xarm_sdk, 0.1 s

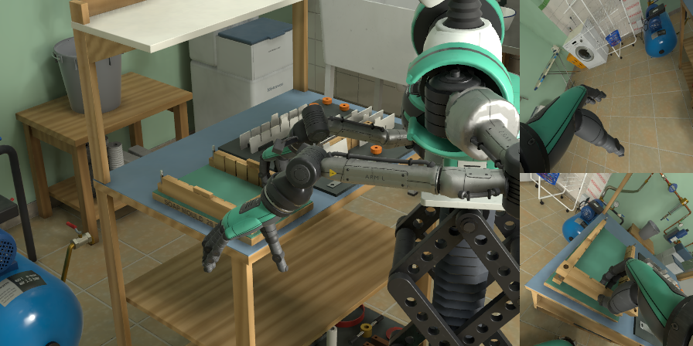R 405 -103 903, 1 0 -100, 86 -50 1, 15, tips 15 31 124, 24 61 125, 6 61 126, -10 43 56, -22 42 51. L 336 449 1069, 0 0 -100, -100 0 0, 96, tips 15 12 123, 21 -106 124, 4 -106 125, -13 -107 122, -28 -104 102. Base. Camera 46 1548 1833, 21 -86 -47, -98 -22 -3
right.set_servo_cartesian([404.8, -102.6, 902.7, 179.2, -0.2, 59.8])
right.set_gripper_position(132)
right.move_thumb(14.8, 31.1, 124.1)
right.move_index(23.8, 61.1, 125.4)
right.move_middle(5.8, 61.0, 125.5)
right.move_ring(-10.4, 43.0, 56.1)
right.move_little(-22.0, 41.9, 51.2)
left.set_servo_cartesian([336.3, 449.1, 1069.2, -179.8, -0.1, -90.0])
left.set_gripper_position(850)
left.move_thumb(15.1, 12.0, 123.1)
left.move_index(21.1, -105.7, 124.2)
left.move_middle(4.0, -106.2, 125.3)
left.move_ring(-12.5, -106.9, 121.5)
left.move_little(-28.1, -104.4, 102.2)
base.move(0.0, 0.0, 0.0)

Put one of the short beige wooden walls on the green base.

right.set_servo_cartesian([403.8, -102.4, 900.4, 179.2, -0.4, 59.8])
right.set_gripper_position(4)
right.move_thumb(15.9, 47.3, 119.1)
right.move_index(22.0, 53.2, 122.3)
right.move_middle(6.0, 52.4, 122.2)
right.move_ring(-10.5, 43.3, 55.9)
right.move_little(-21.3, 40.9, 52.0)
left.set_servo_cartesian([336.2, 449.2, 1069.0, -179.8, -0.1, -90.0])
